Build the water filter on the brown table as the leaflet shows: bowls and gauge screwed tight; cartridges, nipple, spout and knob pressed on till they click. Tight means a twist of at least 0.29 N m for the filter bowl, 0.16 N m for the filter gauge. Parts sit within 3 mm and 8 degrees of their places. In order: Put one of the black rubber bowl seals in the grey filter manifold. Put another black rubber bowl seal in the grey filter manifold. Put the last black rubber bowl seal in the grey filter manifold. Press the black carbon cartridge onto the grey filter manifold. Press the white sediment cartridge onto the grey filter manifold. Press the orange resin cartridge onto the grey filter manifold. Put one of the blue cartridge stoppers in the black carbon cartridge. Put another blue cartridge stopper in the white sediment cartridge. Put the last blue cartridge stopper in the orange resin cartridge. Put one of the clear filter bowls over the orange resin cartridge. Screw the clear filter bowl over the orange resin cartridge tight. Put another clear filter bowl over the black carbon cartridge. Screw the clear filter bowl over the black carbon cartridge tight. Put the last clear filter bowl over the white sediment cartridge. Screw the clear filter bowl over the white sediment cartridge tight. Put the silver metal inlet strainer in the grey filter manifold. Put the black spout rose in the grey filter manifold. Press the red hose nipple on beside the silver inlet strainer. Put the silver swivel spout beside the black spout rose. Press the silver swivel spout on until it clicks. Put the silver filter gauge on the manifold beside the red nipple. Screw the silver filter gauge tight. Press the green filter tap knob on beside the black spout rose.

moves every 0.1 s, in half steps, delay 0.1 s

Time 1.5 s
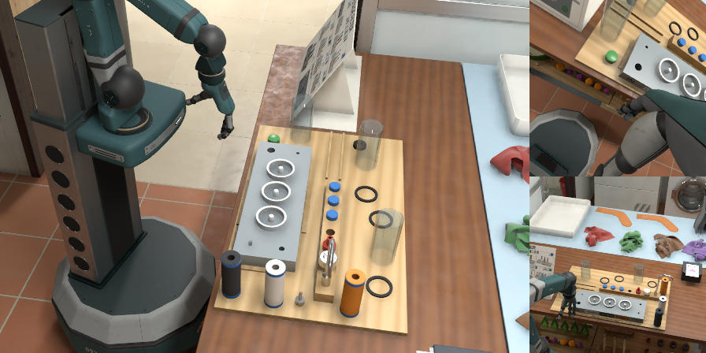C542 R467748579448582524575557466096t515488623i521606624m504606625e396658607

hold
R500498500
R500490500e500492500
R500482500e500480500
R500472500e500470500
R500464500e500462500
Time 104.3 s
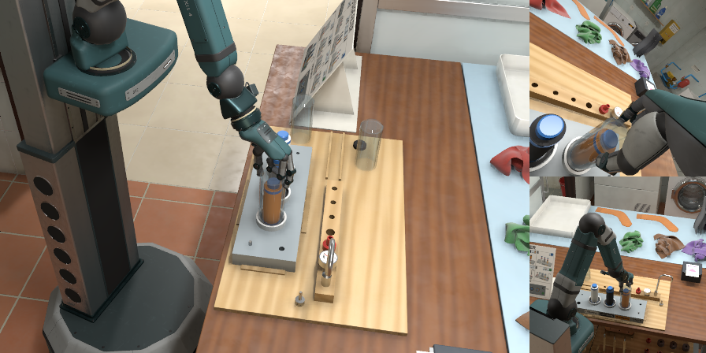C542 R509733505500600500583500444033t517516625i514582625m506545569e450602541

Rt501495499i499504500
R500500500t497496500i503503500
Rt488499500i512501500
Rt478504500i520496500
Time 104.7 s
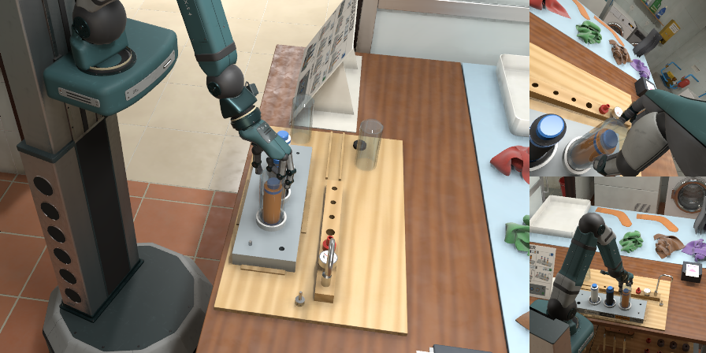C542 R508733505500600500583500444040t516511624i515586625m506545569e450602541

Rt477509499i522492500
Rt485510499i515490500
Rt497513500i503488499
Rt508517501i494484498
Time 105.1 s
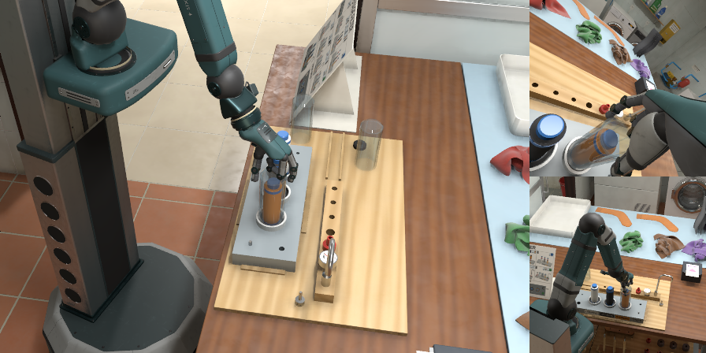C542 R508733505500600500583500444027t492519623i538578626m506545569e450602541

Rt511519500i491483497
Rt514513501i492486498
Rt514512501i490487498
Rt516512500i489487498
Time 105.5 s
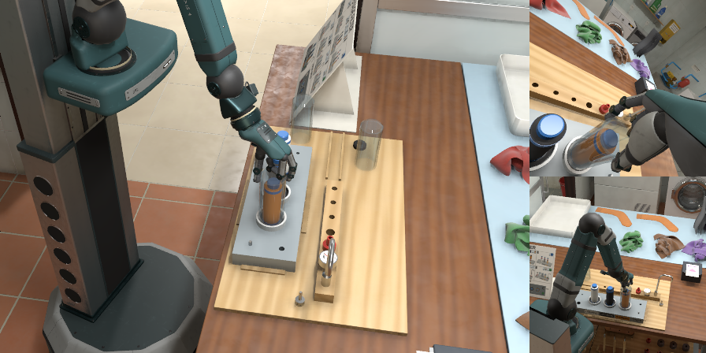C542 R508733505500600500583500444022t495522624i536575625m506545569e450602541

Rt516513498i488487497
Rt517514497i488487497
Rt517515497i488486497
Rt516517496i489484497
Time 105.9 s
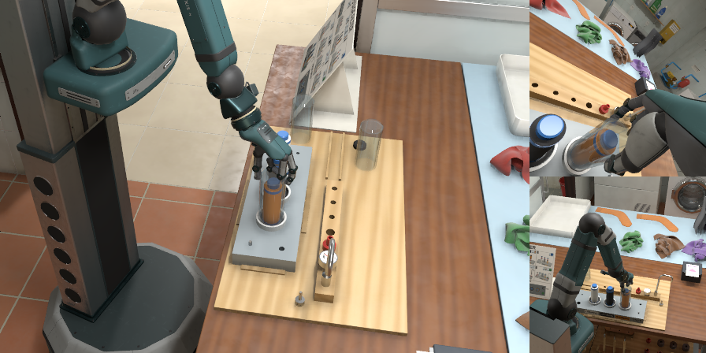C542 R509733505500600500583500444030t505517625i525580626m506545569e450602541

Rt514518496i492483497
Rt511519496i496482498
Rt503498499i497502500
Rt501495500i499505501
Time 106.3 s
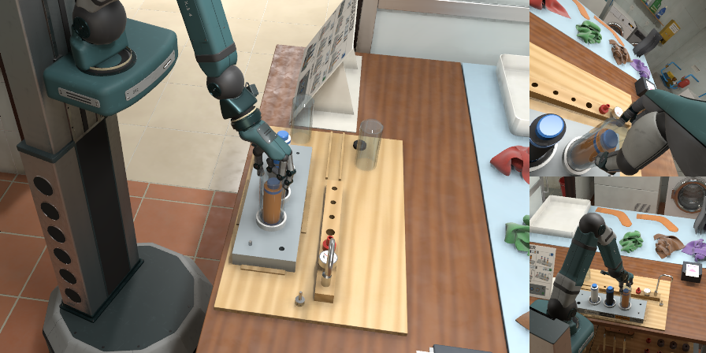C542 R509733505500600500583500444033t518516624i513582625m506545569e450602541

Rt498495500i500504500
Rt491497500i508502500
Rt482502500i518498500
Rt477507500i523493500
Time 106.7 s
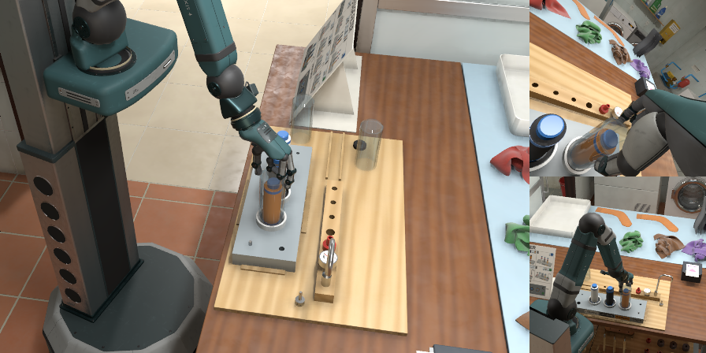C542 R508733505500600500583500444040t513511624i517586625m506545569e450602541

Rt481510499i518491500
Rt492512500i507489500
Rt504516501i497485499
Rt511519500i492482497
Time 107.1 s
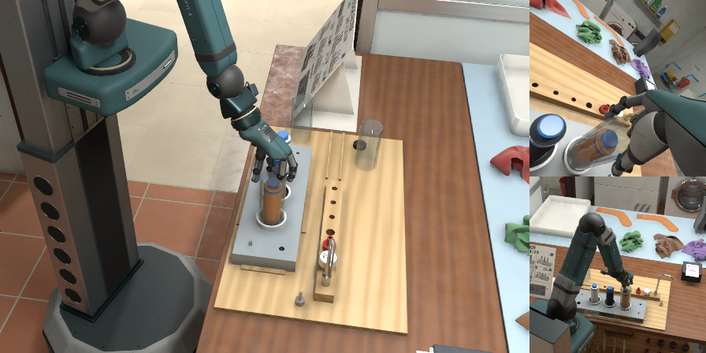C542 R508733505500600500583500444025t492521624i537576626m506545569e450602541

Rt514514501i491486497
Rt515513501
Rt515512500i490487497
R500500500t516513499i490487497
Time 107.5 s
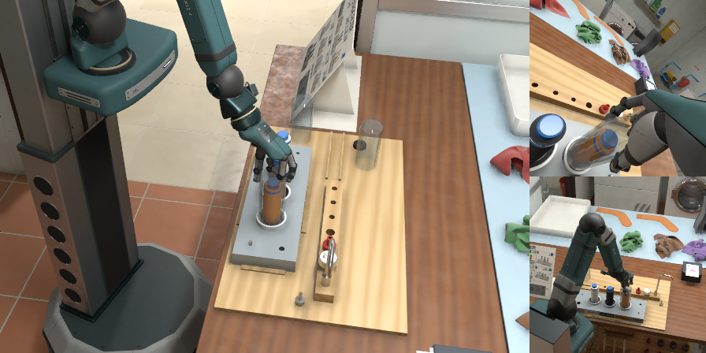C542 R508733505500600500583500444024t496521625i534575626m506545569e450602541

Rt516513498i488487497
Rt517514497i488486497
Rt517516496i489485497
Rt515517496i491484498
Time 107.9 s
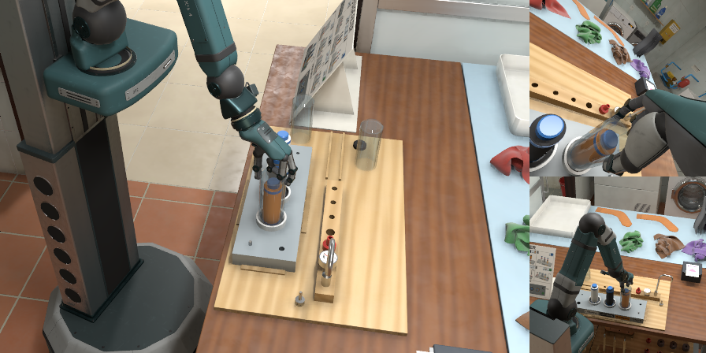C542 R509733505500600500583500444032t509516625i521581625m506545569e450602541

Rt513518496i494483498
Rt505499499i495501500
Rt502496500i498503500
Rt500495500i499504500
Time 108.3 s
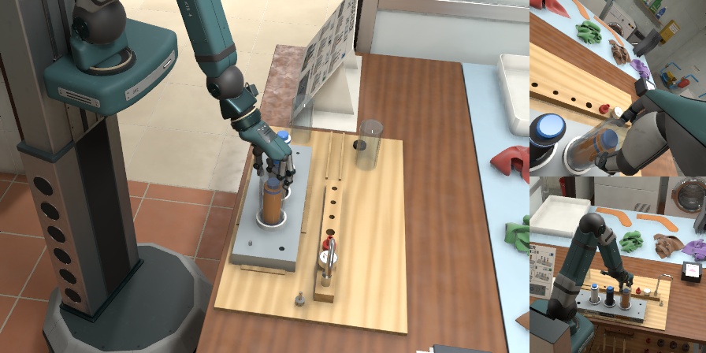C542 R509733505500600500583500444034t517515624i513583625m506545569e450602541

Rt495497500i504503500
Rt486500500i514500500
Rt478505500i522495500
Rt478508499i522492500
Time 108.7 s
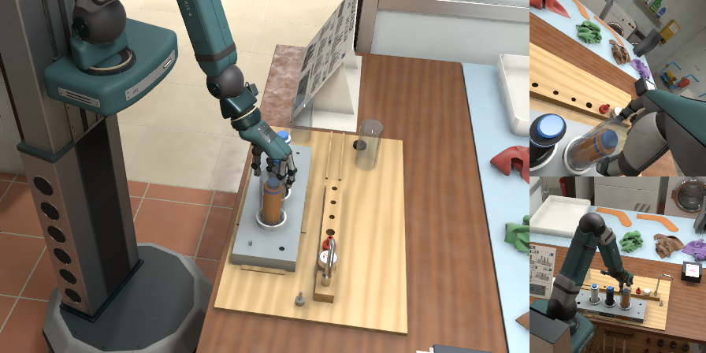C542 R508733505500600500583500444039t508512624i522586626m506545569e450602541

Rt487510499i512490500
Rt500514500i501487499
Rt509518501i492483498
Rt511518500i491483497
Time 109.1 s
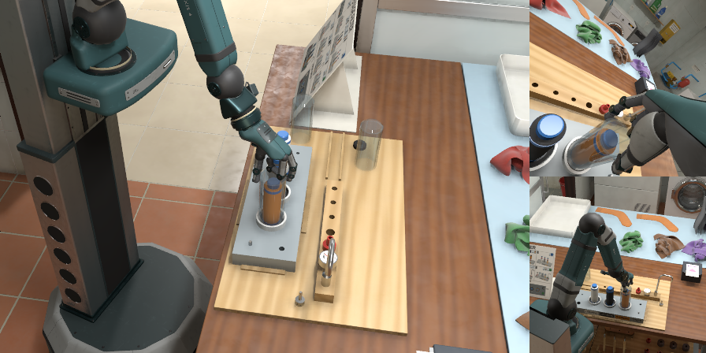C542 R508733505500600500583500444023t493522624i537574625m506545569e450602541

Rt514513501i491487498
Rt515512500i490487497
Rt516512499i489487497
Rt516513498i489487497
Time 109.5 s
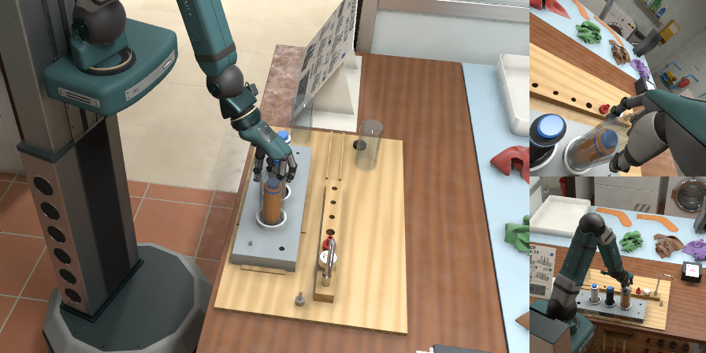C542 R509733505500600500583500444025t497521625i533576626m506545569e450602541

Rt517513497i489486497
R498500499t517515497i489486497
Rt516517497i490484498
Rt514518497i492483498
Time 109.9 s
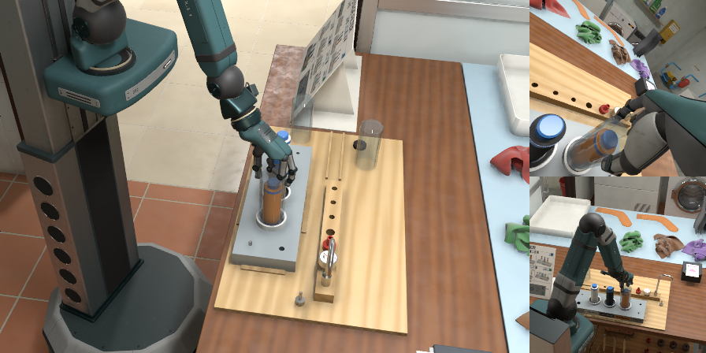C542 R509733505500600500583500444032t509516625i521581625m506545569e450602541

Rt510519496
Rt503497499i497502500
Rt501494499i499505500
Rt497495500i502504500
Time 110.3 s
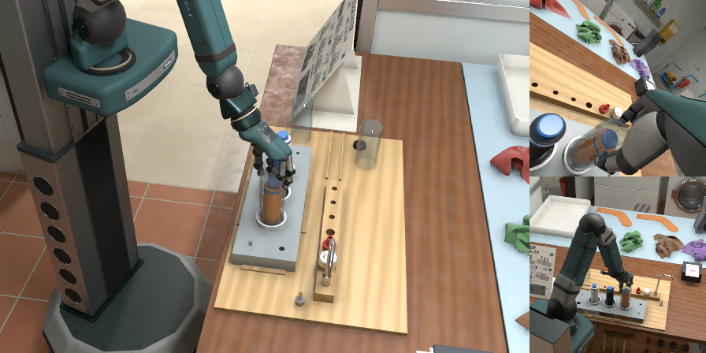C542 R508733505500600500583500444035t518515624i513583625m506545569e450602541

Rt489498500i510502500
Rt480503500i519497500
Rt476508499i522492500
Rt483510499i516491500
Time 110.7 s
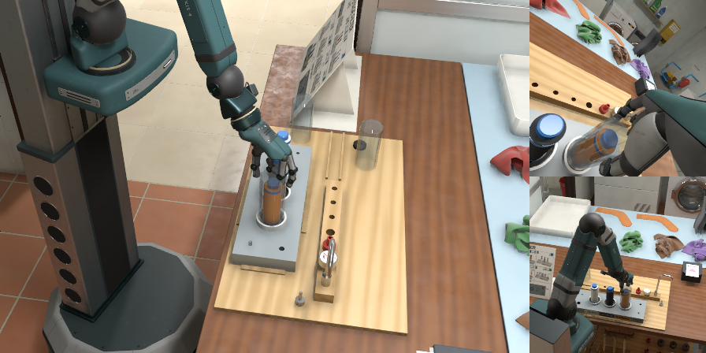C542 R508733505500600500583500444037t503512624i527585626m506545569e450602541

Rt495512500i505488500
Rt506517501i495485498
Rt511519501i491482497
Rt514513501i491486497
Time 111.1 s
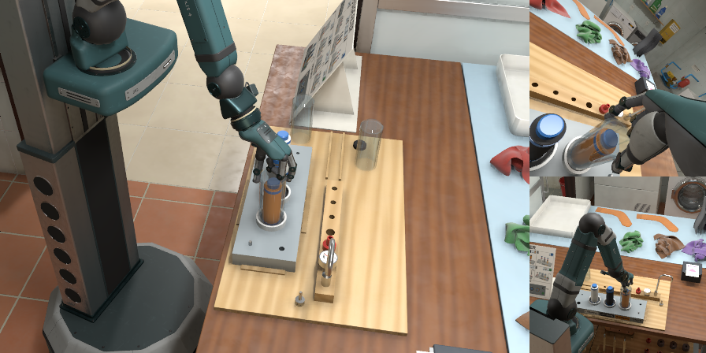C542 R508733505500600500583500444022t493522624i537575625m506545569e450602541

Rt514513501
Rt516512499i490487497
Rt516513498i489487497
Rt517513497i488487497
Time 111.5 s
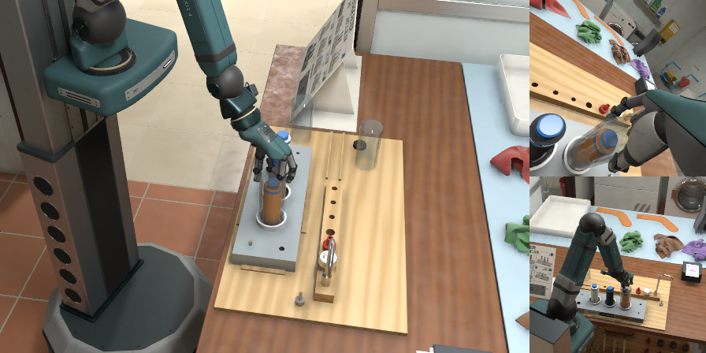C542 R508733505500600500583500444026t500520625i531578626m506545569e450602541

Rt517514497i488486497
Rt516516497i489484498
Rt514518497i491483498
Rt511519496
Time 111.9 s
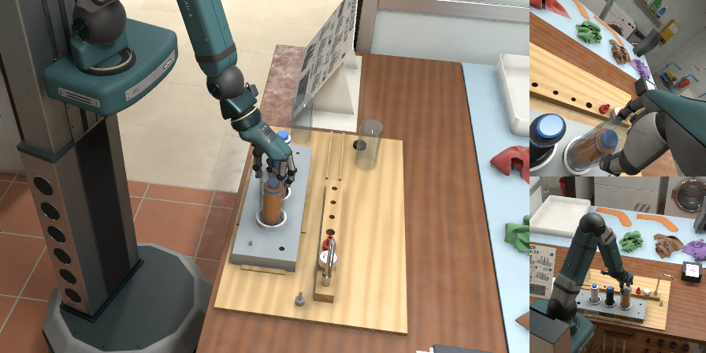C542 R509733505500600500583500444032t512516625i518582626m506545569e450602541

Rt504499499i496501500
Rt502495499i498504500
Rt500495500i499504500
R500500500t493497500i506503500
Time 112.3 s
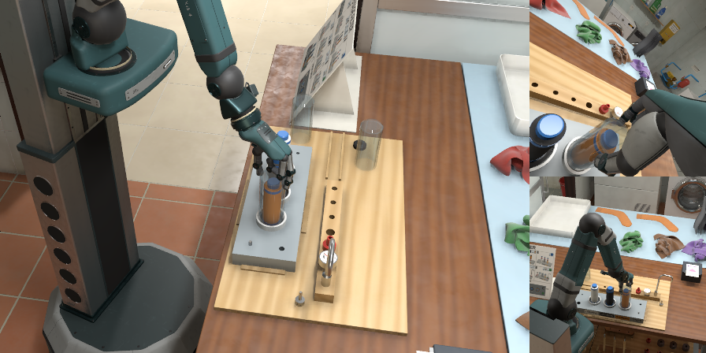C542 R509733505500600500583500444037t517513624i513585626m506545569e450602541

Rt484501500i516499500
Rt477506500i523494500
Rt479509499i520491500
Rt490511499i510490499
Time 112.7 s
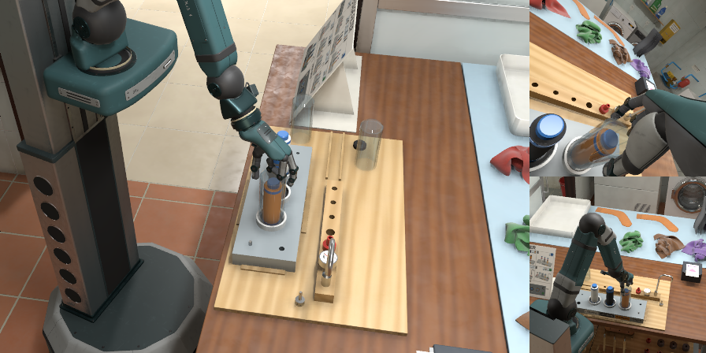C542 R509733505500600500583500444036t498513625i532583626m506545569e450602541

Rt503516500i499486499
Rt510519501i492483498
R500500500t514514502i491486498
Rt514513501
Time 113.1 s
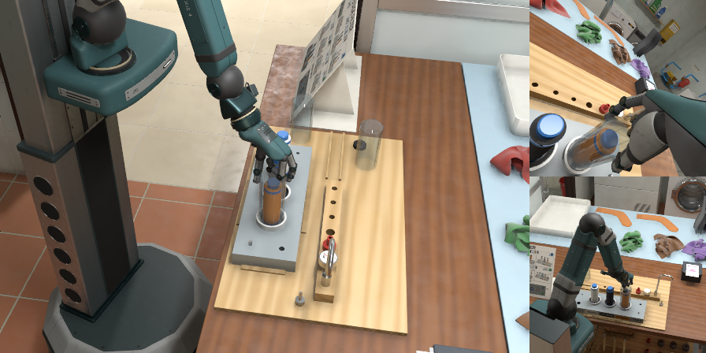C542 R508733505500600500583500444022t493523624i536575625m506545569e450602541

Rt515512500i490487497
Rt516513499i490487497
Rt516513498i488487497
Rt517514497i489486497
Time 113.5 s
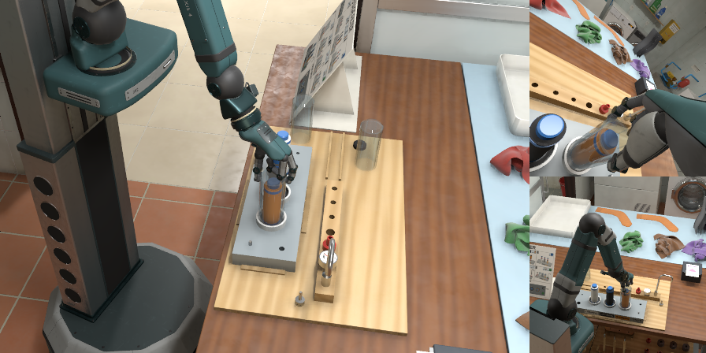C542 R509733505500600500583500444026t500520625i531578626m506545569e450602541

Rt517515496i489485497
Rt515517496i490484497
Rt513518496i493483498
Rt506500499i495501500
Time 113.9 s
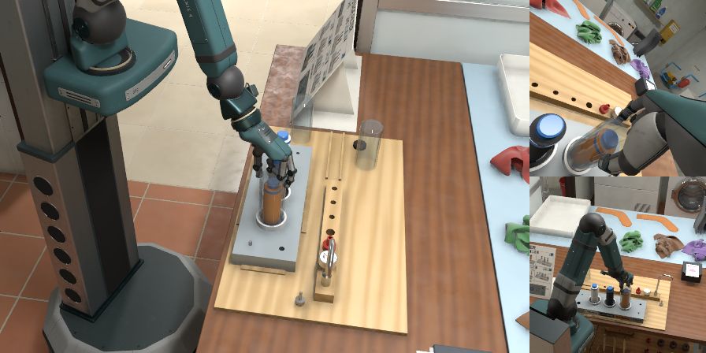C542 R509733505500600500583500444033t513516625i516582625m506545569e450602541

Rt503497500i498503501
Rt501495500i499504500
Rt497496500i503503500
Rt488499500i512501500
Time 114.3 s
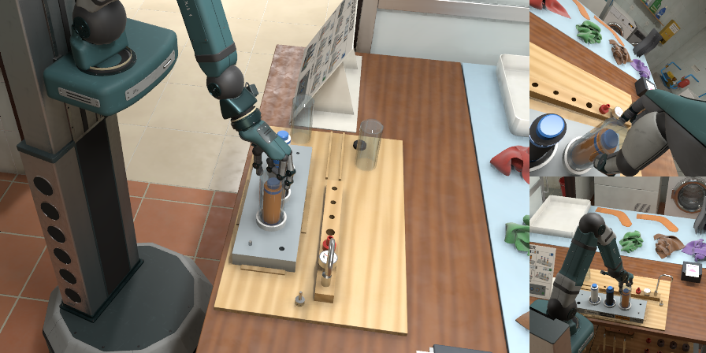C542 R509733505500600500583500444038t517512624i513586626m506545569e450602541

Rt479504500i520496500
Rt477508499i522492500
Rt485510499i514490500
Rt497513500i503487499
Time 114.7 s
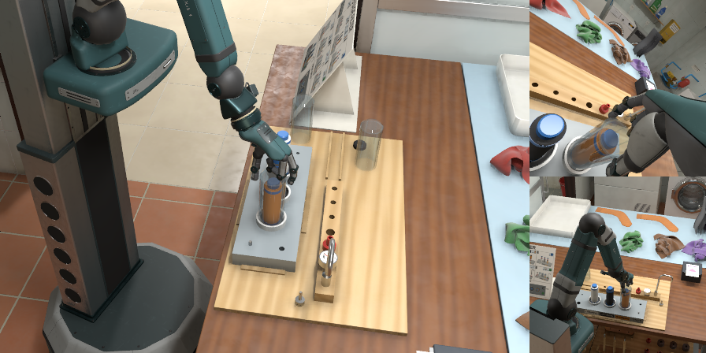C542 R508733505500600500583500444033t495516624i536581626m506545569e450602541

Rt508518501i494483498
Rt511519500i491483497
R500500500t514513501i491486498
Rt514512500i490487497
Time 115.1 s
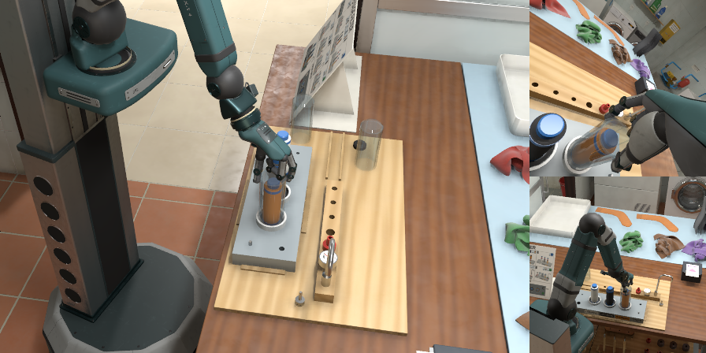C542 R508733505500600500583500444022t494523624i537575625m506545569e450602541

Rt515512499i489487497
Rt516513498i489487497
Rt516514497i488486497
Rt517515497i489485497
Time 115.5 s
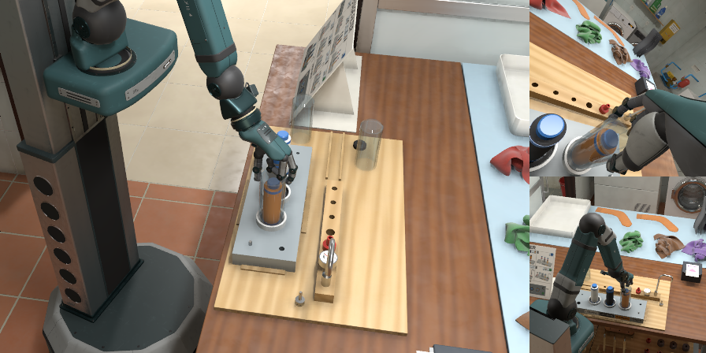C542 R509733505500600500583500444028t501519625i529579626m506545569e450602541

Rt516516497i490484498
Rt514518497i492483498
Rt511519496i495482498
Rt504498499i496501500
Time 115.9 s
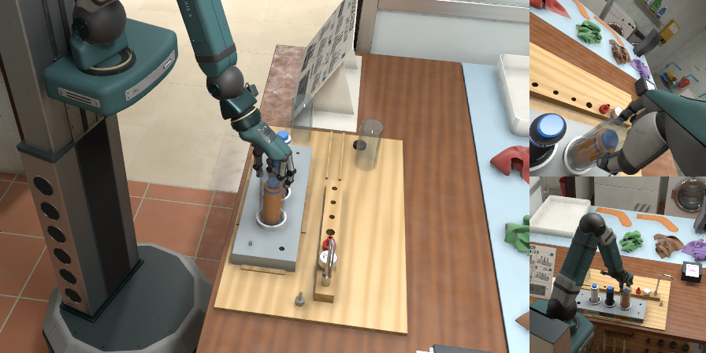C542 R508733505500600500583500444033t515516625i515583626m506545569e450602541

Rt501495499i498504500
Rt499495500i501504500
Rt491497500i508502500
Rt482501500i518498500
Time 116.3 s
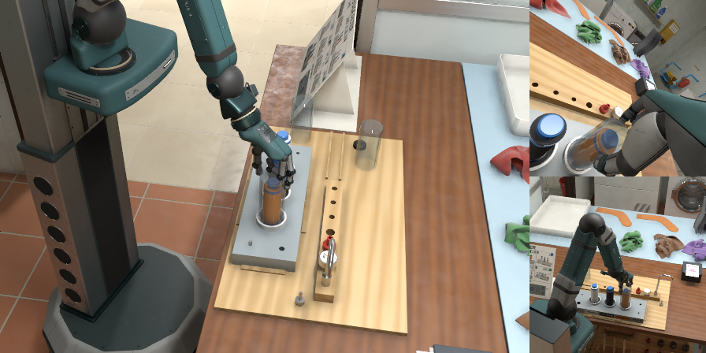C542 R508733505500600500583500444040t515511624i515586626m506545569e450602541

Rt476507500i522493500
Rt481510499i518491500
Rt492512500i507489500
Rt505516501i497485499
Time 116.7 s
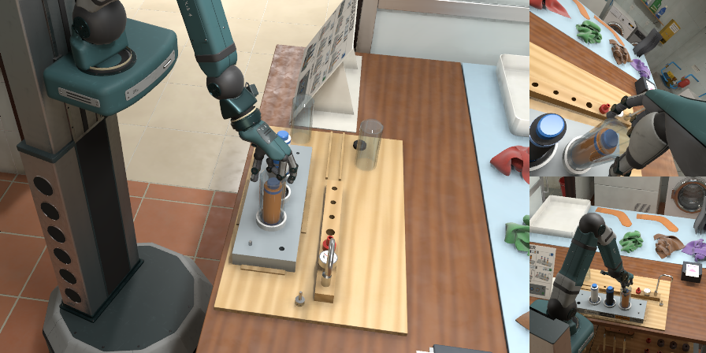C542 R508733505500600500583500444029t492518624i537579626m506545569e450602541

Rt511519500i492482497
Rt514514501i491486497
Rt514513500
Rt515512500i490487497
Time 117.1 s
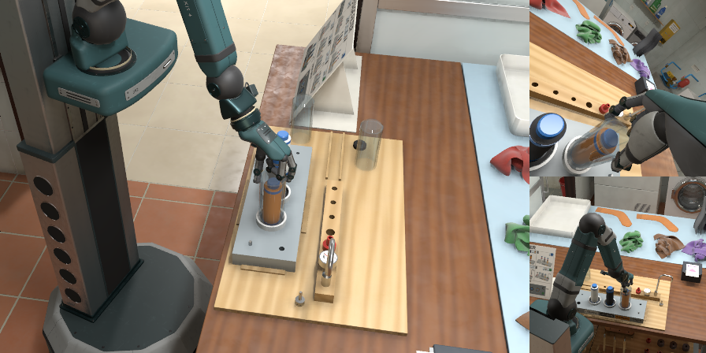C542 R508733505500600500583500444022t494523624i536575626m506545569e450602541

R500500500t515512499i489487497
Rt516513498i488487497
Rt517514497i488486497
Rt517515496i489484497
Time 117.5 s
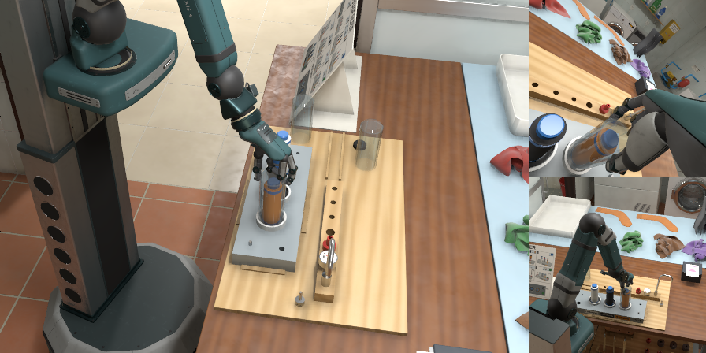C542 R509733505500600500583500444029t502518625i527580626m506545569e450602541

Rt516517496i491483497
Rt513518496i494482498
Rt505500500i495501500
Rt502497500i497503501
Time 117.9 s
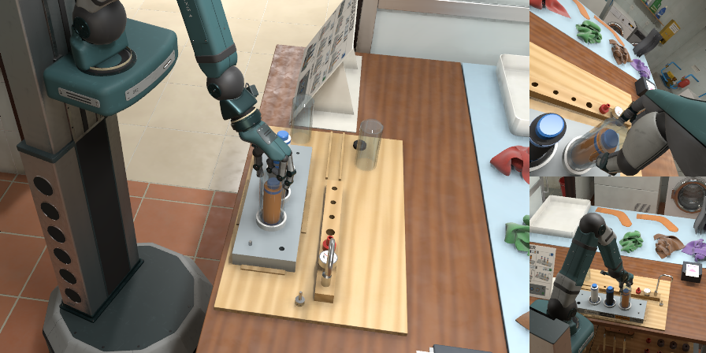C542 R508734505500600500583500444033t517516624i514583625m506545569e450602541

Rt501495500i499504500
R500500500t495496500i504502500
Rt486499500i514500500
Rt478505500i522495500
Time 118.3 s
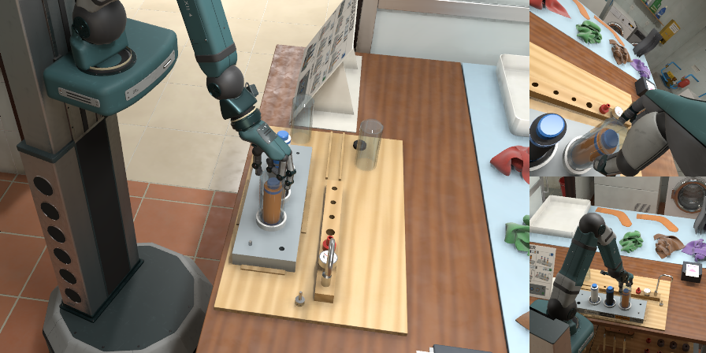C542 R508733505500600500583500444040t515511625i515586625m506545569e450602541

Rt478509499i522492500
Rt487511499i512490500
Rt500515500i501487499
Rt509518501i492483498
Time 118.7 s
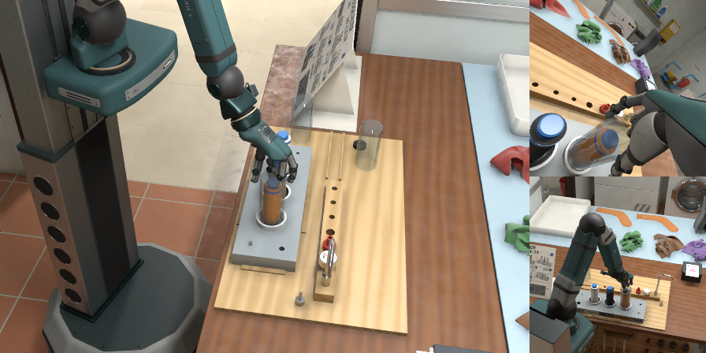C542 R508733505500600500583500444026t491520624i538577626m506545569e450602541

Rt511519500i491483497
Rt514513501i491486498
Rt515512500i490486497
Rt516512499i489487497
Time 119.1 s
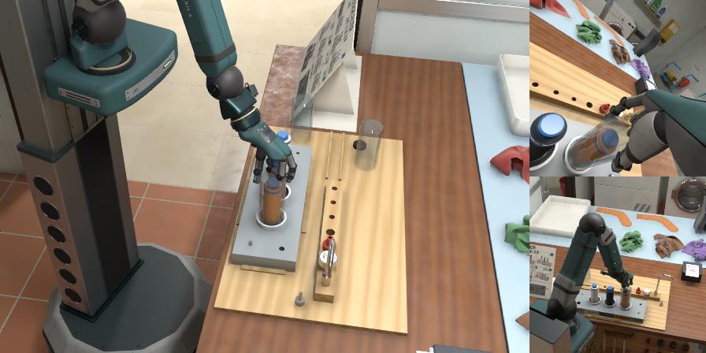C542 R508733505500600500583500444023t494522624i535576626m506545569e450602541

Rt517513498i489486497
Rt517514497i489486497
Rt517515497i489485497
Rt516517496i490484497
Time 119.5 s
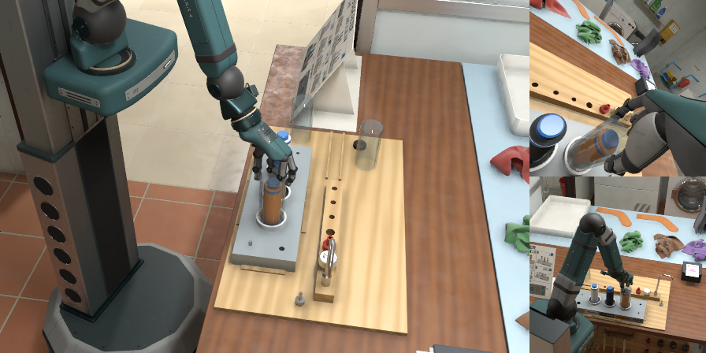C542 R509734505500600500583500444031t505517625i525580626m506545569e450602541

Rt514518496i492483497
Rt511519496i496482498
Rt504498500i497502501
Rt502495500i499505501
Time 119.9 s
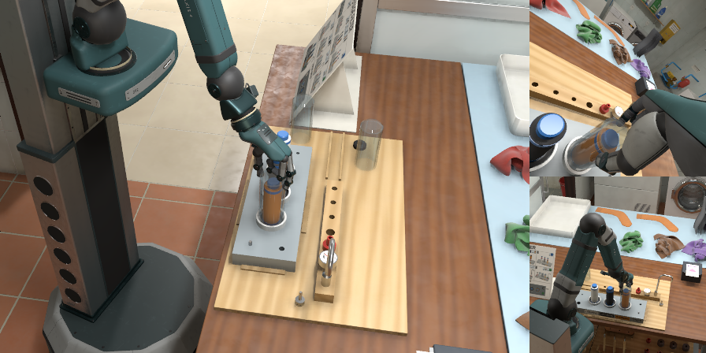C542 R509734505500600500583500444033t517516624i513583625m506545569e450602541

Rt498495500i502504500
Rt489498500i510501500
Rt480503500i519497500
Rt476508499i522492500
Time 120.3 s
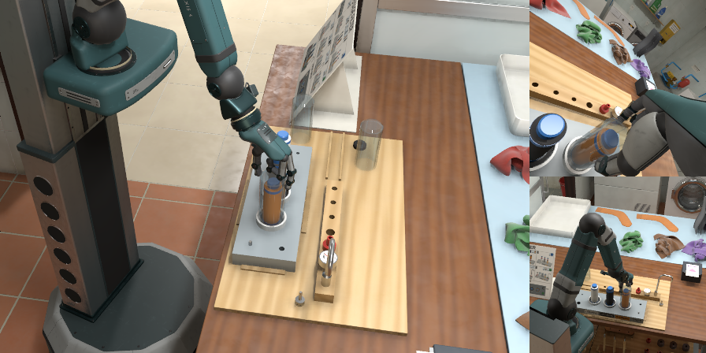C542 R508733505500600500583500444039t511511625i519586626m506545569e450602541

Rt483510499i516491500
Rt495512500i505488499
Rt506517501i495484498
Rt511519500i491482497
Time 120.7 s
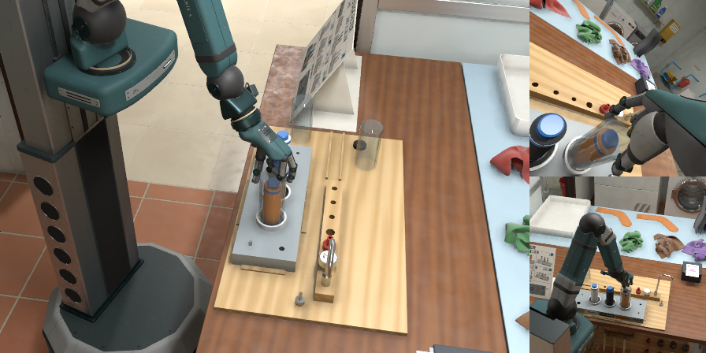C542 R508733505500600500583500444024t492521624i537575626m506545569e450602541

Rt514514501i491486497
Rt515513501
Rt516512500i490486497
Rt516513498i489487497
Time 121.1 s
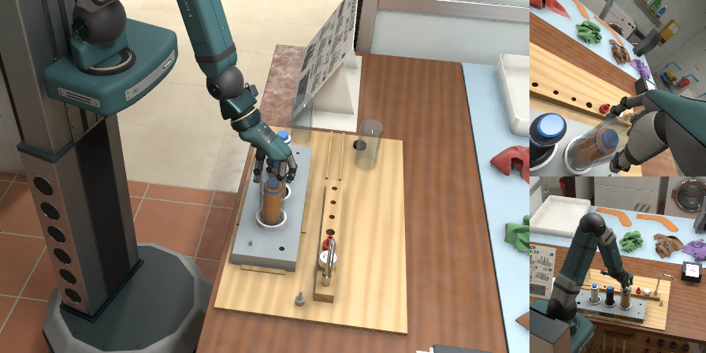C542 R508733505500600500583500444024t496521625i534576625m506545569e450602541

Rt517513497i488486497
Rt517514497i488485497
Rt516516497i489484498
Rt515518497i491483498
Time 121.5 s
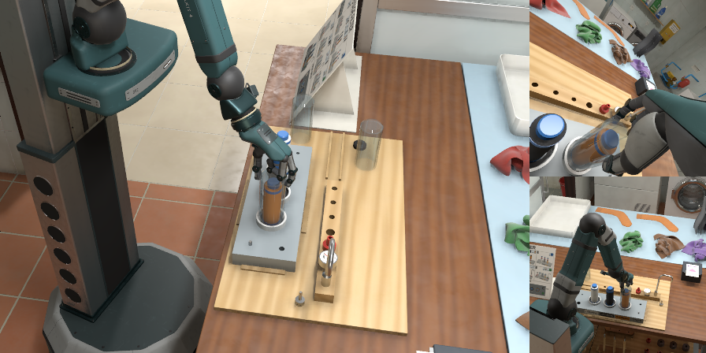C542 R509734505500600500583500444032t507516625i522581626m506545569e450602541

Rt512519496
Rt505499499i496500500
Rt501496499i498503500
Rt499495500i499504500
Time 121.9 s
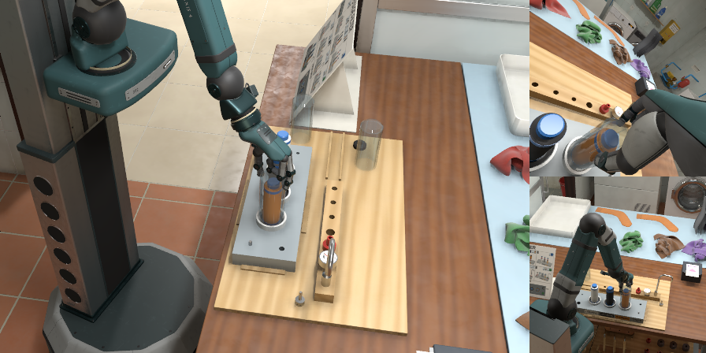C542 R509734505500600500583500444035t518514624i513584626m506545569e450602541

R498500499t493497500i506503500
Rt484501500i516499500
Rt477506500i523494500
Rt479509499i521491500
